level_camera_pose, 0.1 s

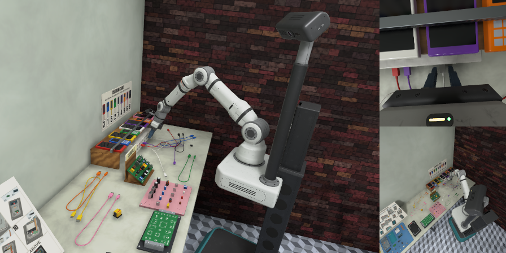R -182 709 1545, -33 94 6, 17 0 99, 28. Base. Camera 1549, 4 37 93, 99 -12 0
R455677636467594506517500599028 B500500500

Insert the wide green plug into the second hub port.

R459667636467594506518500598028
